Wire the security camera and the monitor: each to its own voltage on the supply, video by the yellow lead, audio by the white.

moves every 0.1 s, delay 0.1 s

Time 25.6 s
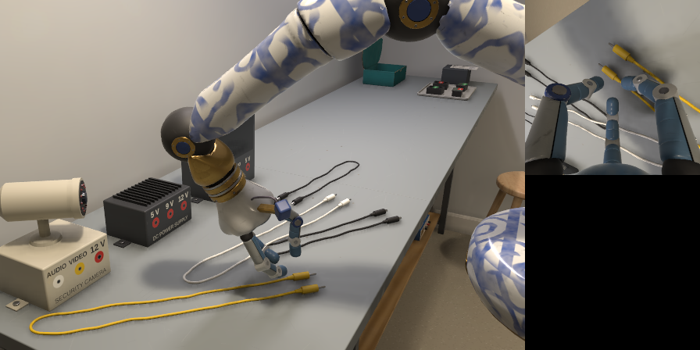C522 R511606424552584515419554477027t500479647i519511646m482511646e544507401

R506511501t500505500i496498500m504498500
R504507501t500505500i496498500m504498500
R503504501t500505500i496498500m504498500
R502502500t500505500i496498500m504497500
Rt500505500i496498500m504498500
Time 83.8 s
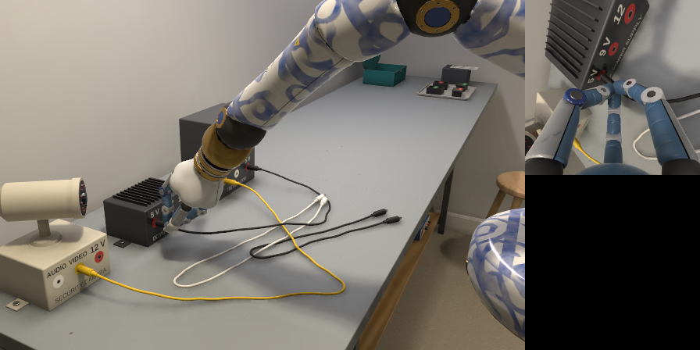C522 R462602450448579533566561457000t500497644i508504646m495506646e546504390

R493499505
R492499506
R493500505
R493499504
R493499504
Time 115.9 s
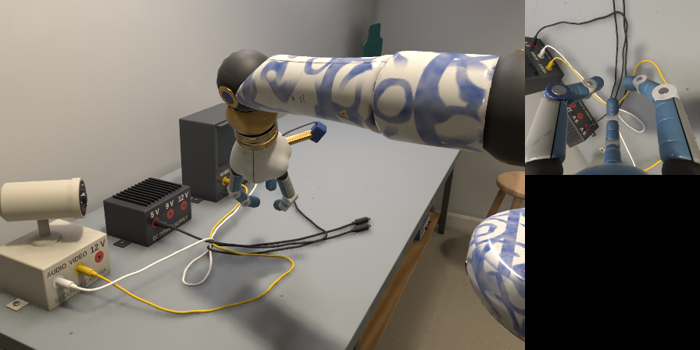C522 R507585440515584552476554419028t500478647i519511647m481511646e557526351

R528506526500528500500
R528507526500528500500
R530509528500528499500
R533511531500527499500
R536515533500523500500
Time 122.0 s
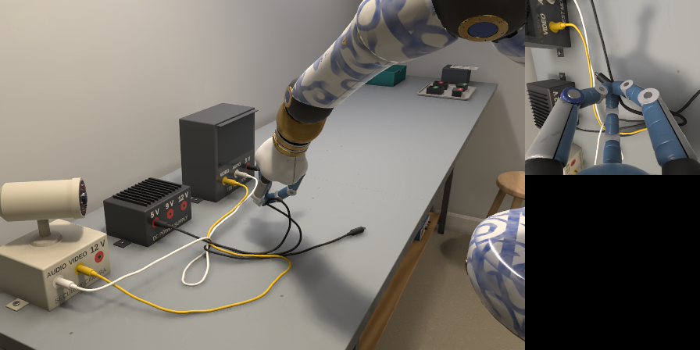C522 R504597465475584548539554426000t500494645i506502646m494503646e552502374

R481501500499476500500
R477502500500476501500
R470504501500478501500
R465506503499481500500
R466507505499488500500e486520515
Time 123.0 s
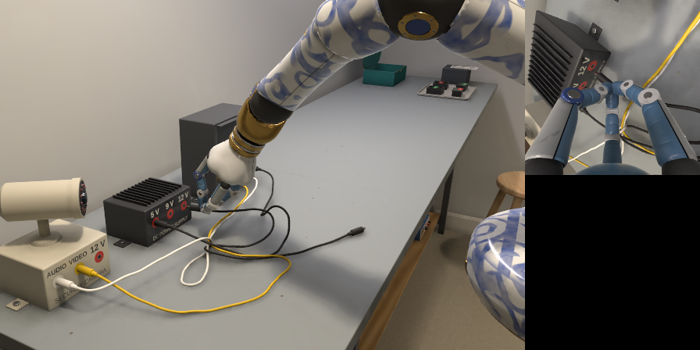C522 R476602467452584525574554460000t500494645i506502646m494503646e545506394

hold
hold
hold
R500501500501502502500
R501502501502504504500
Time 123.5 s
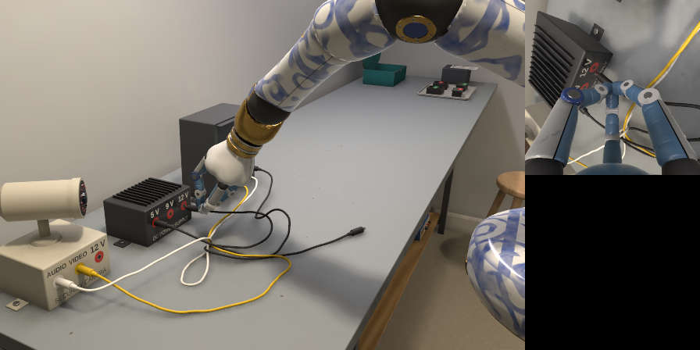C522 R475602467452584525574554460000t500494645i506502646m494503646e544506394

R501501501502505504500
R501501501502504503500
R499501501502503502500
R498501502
R497500502
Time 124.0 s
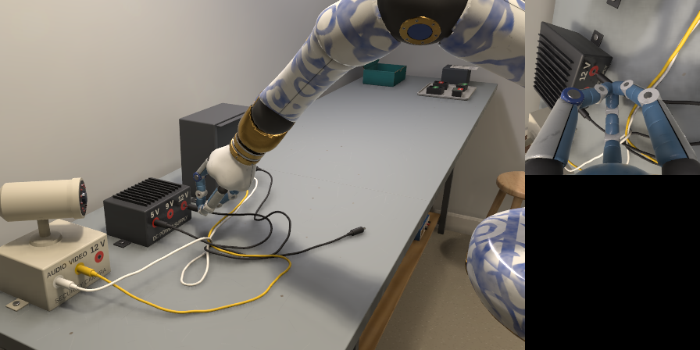C522 R475602468449580532568560457000t500494645i506502646m494503646e545507392

R496499502
R496499502
R495499502t500520487
R494499503
R494498503
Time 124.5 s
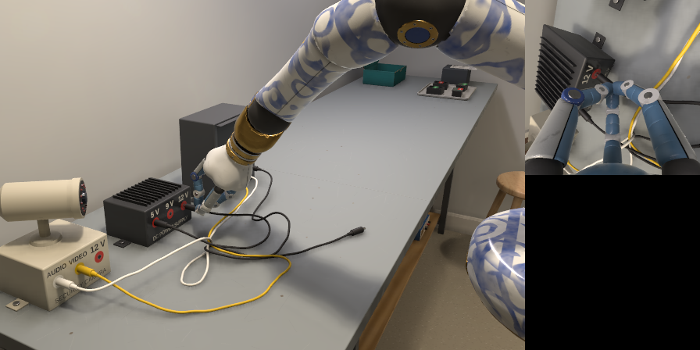C522 R474603469450580532568560457000t500495645i506503646m494504646e544508393

R495499503
hold
R496499502i472483476
hold
hold
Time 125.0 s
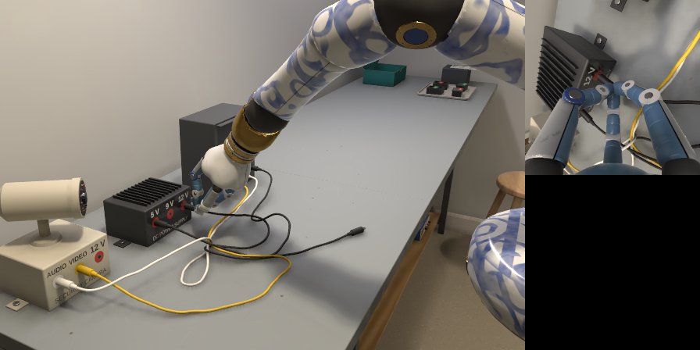C522 R473602469450580532568559457000t500496645i506504647m494505646e544508394

R500500500500500500500
hold
Rm526484478
hold
R498500501
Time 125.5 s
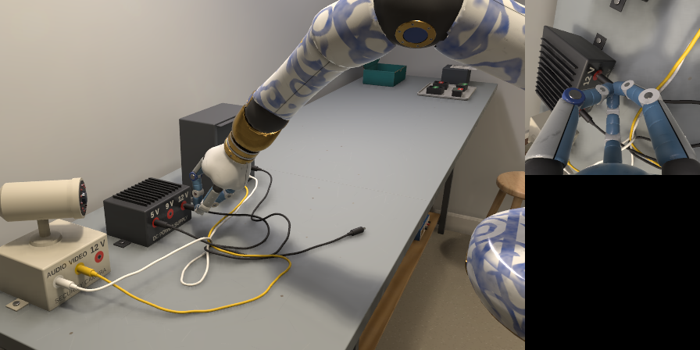C522 R473602469450581532568559457000t500495645i506504646m494505646e544508394

hold
R497499501
R495498501
R493497502
R491497504
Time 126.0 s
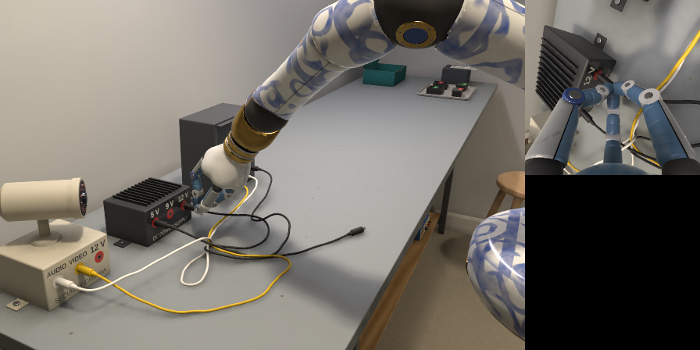C522 R473602469450581532568559457000t500496645i506504647m494505646e544508394

R490498505
R490499505
R491498504
hold
R494500503i471480475
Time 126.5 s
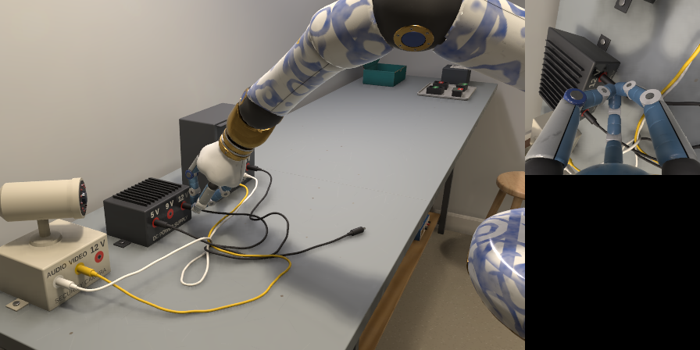C522 R471601470451581531569558457000t500498644i506507647m494508646e543509395

R498500501
R500501500m526481477
R501501499
hold
hold
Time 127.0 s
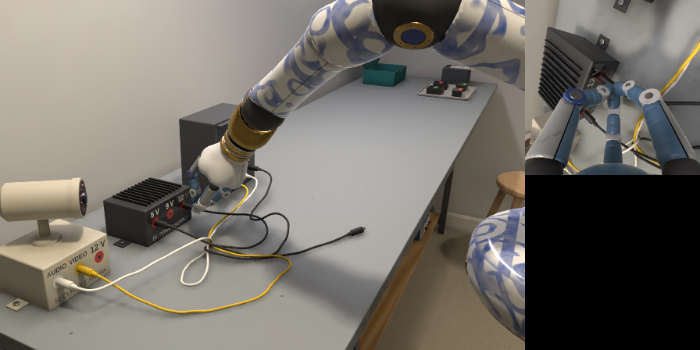C522 R472602470450581532568559457000t500497644i506505647m494505646e544508394

hold
Rt500513490i477486480m521486482
Rt500499497i493495492m506495493
Rt500485501i509504499m491504499
Rt500483502i513507500m487506501
Rt500486503i514508501m486507502
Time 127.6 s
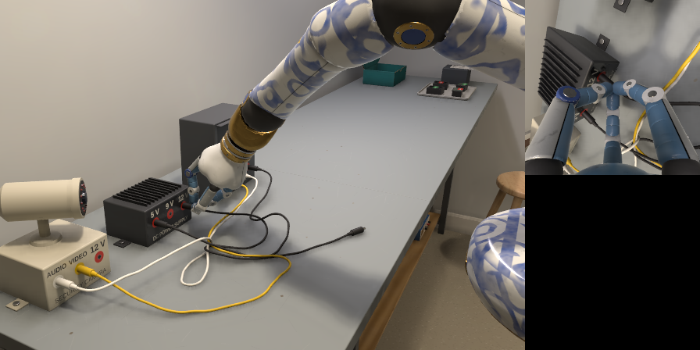C522 R472602469450581532568559457004t500489644i509505644m492505644e544508394

Ri509505502m491504502
Ri503502501m497502501
hold
R504495498
R510488495
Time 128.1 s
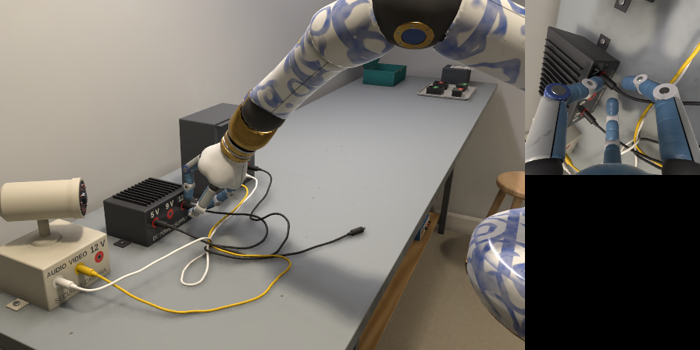C522 R472602469450581532568559457028t500478646i519511646m480511647e544508394

R519479492
R528472489500501500500
R534471487500509499500e523470477
R537476487499519499500e522479468
R533483489499525499500e515497460
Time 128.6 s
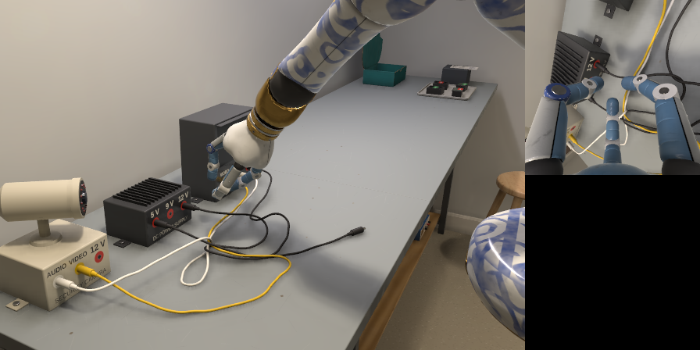C522 R486589464453580536564559451028t500478646i519511646m481511647e552495387

R527489493499528499500e506520453
R523492495499529498500
R522494495500529498500
R522496496500529499500
R522497497500528499500
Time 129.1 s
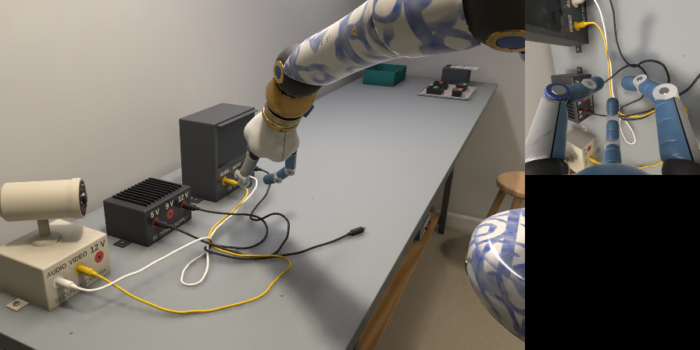C522 R500584461475582552535557426028t500478646i519511646m481511647e556504364

R522499497500528499500
R522501497500529499500
R522503498499528499500
R522504499499528500500
R522505500499528500500
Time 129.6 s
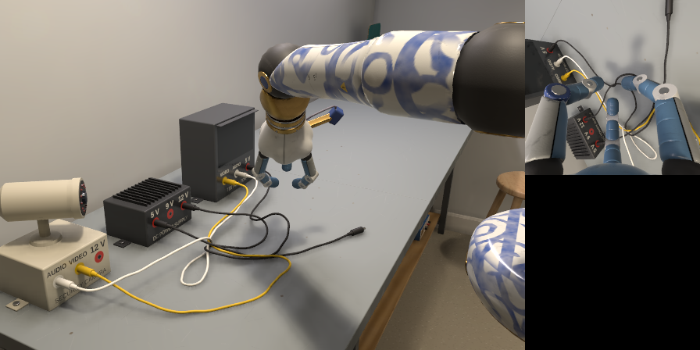C522 R514584459507583555488556418028t500478646i519511646m481511647e554522357

R522507500499529499500
R522509501499529499500
R521510501499528500500
R523514502499528500500
R526519503499527500500
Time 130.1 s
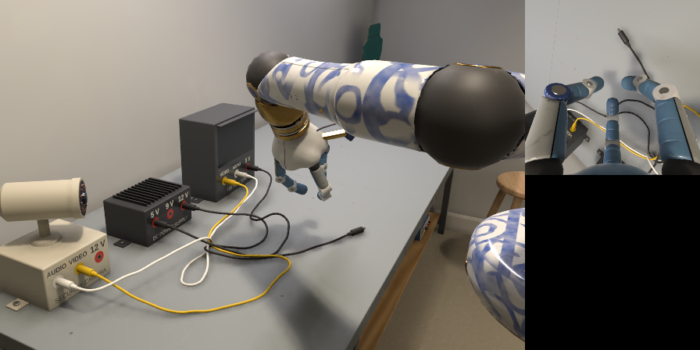C522 R527589458534584543447555435028t500478646i519511646m481511647e549531362

R526525504499521500500
R524529505499513500500
R518526504500506500500
R511519503
R505511502
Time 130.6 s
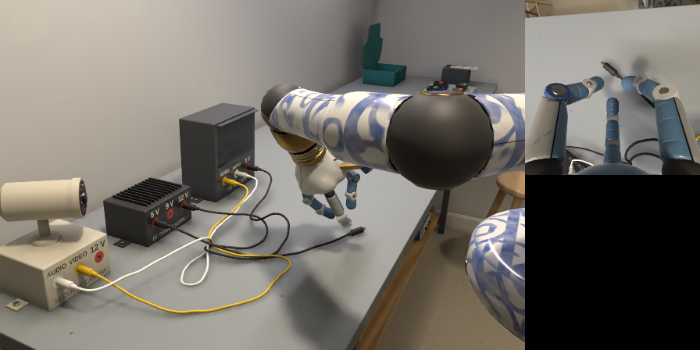C522 R539602460545584531431554452028t500478646i519511646m481511647e545538368

hold
hold
R503507502t500501500i499500500m501499500
R505514504t500505500i496498500m504497500
R506514504
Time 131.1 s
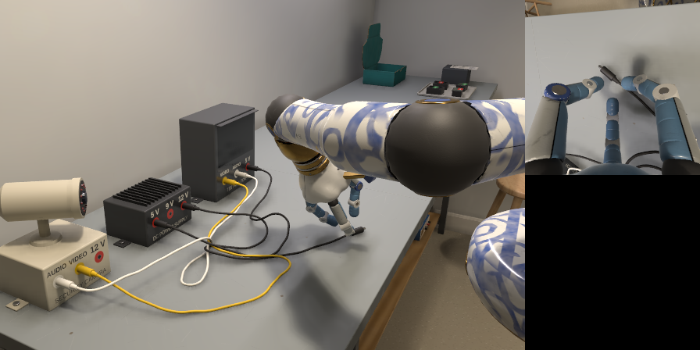C522 R541607461545584531431554452027t500479646i519511646m481511647e545540368

R505511503t500505500i496497500m505497500
R504507502t500505500i496497500m505498500
R502504502t500505500i496497500m505498500e500504500
R501502501t500505500i496498500m505497500
Rt500505500i496498500m504498500
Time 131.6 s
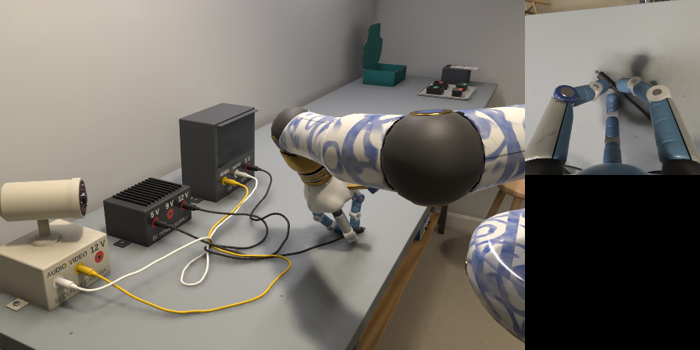C522 R543611463545584531431554452011t500487647i513506646m488506646e544543369

Rt500505500i496498500m504498500
Rt500499500i496498500m505498500
Ri499500500m505498500
Rm505497500
Rt500508497i492496495m507496495
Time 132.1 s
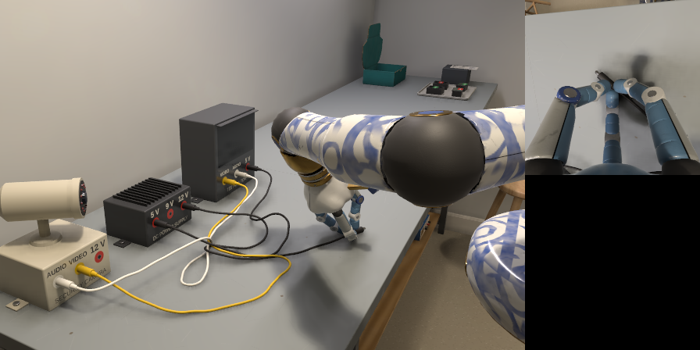C522 R543611463545584531431554452004t500488647i510505647m493504647e544543369

R500499501
R501495501
R500491500
R500486500t500505498i493497497m506496496
R500484500t500506497i492496496m508495495
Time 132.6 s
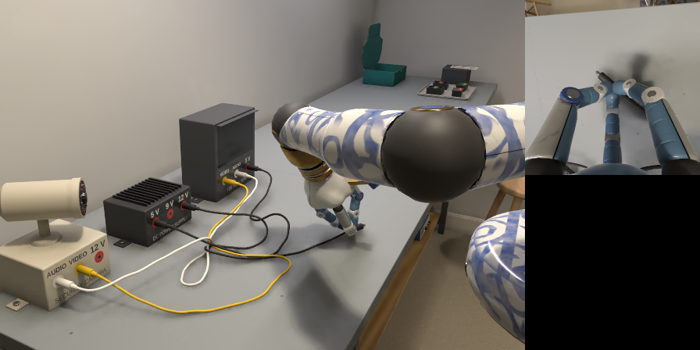C522 R543609463544584531431554452000t500492646i508504645m494504646e544542369

R500486500t500507497i491496495
R500489500t500507496i490495494m510494494
R501494500t500508496i489494493m511494493
Rt500509495i488494492m512493492
R500500500i487493492m513492491
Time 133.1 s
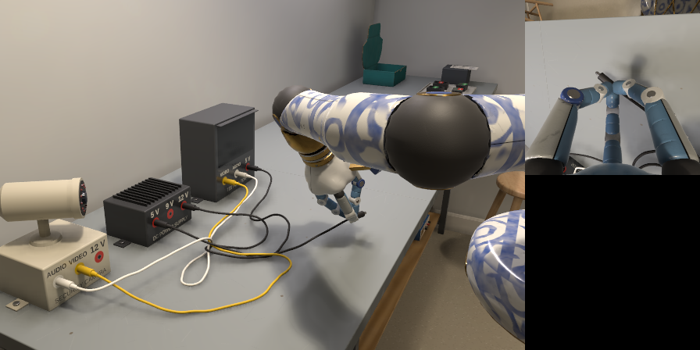C522 R543603463544584531431554452000t500493646i508504646m494504646e545538369

Rt500510494i486493491m514492490
R499499500t500511494i485492490m515491490
R494495497t500512493i484492489m516491488
R487491492500499500500i483491489m517490488
R476489485500495500500t500513493i482490488m518489487
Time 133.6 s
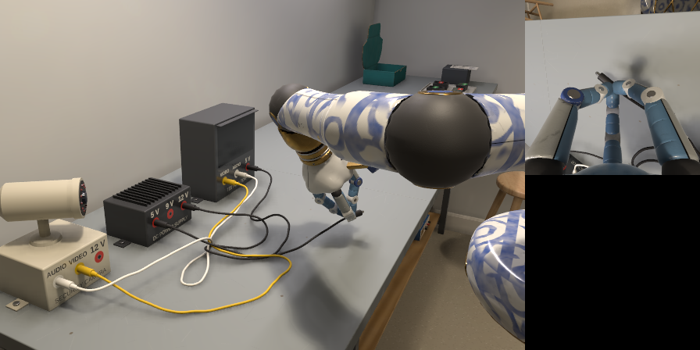C522 R541601462544584531431554452000t500494645i508503645m494504646e545538368

R468489479500489500500t500514492i481490487m519489486
R465491476500483500500e511496480
R467493477499478500500e513497478
R472496480499476500500t500515491i479489485m520488485
R474497483500475501500t500517489i477488482m523487482
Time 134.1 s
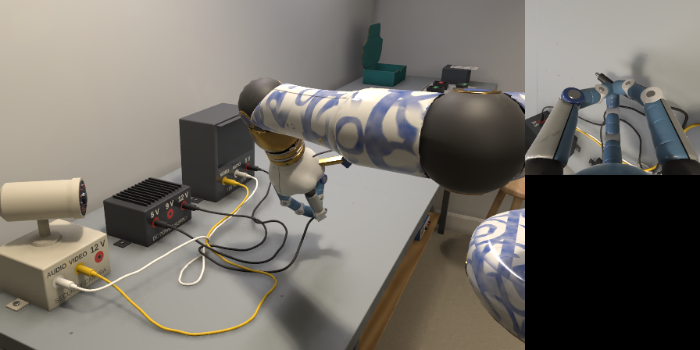C522 R525597451536584541445554436000t500494645i508503646m494504646e549536360

R476498484500476501500i476487482m523486481
R477498484500476500500t500518488i475487481m524486480
R477499484500476500500t500519488i474487480m525485479
R477499484500476501500t500519487i473486478m526485478
R477499485500476501500
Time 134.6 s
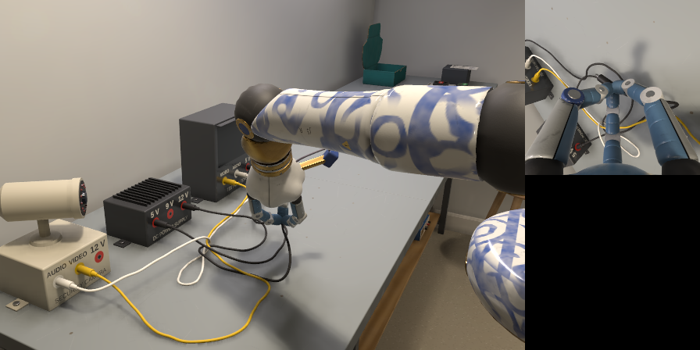C522 R511596442513584552481554418000t500494645i508503646m494504646e557532350

R476500485500476500500t500519487
R477500486500476500500
R476500486500475501500
R477500486500476501500
R476501486500476501500e503485501
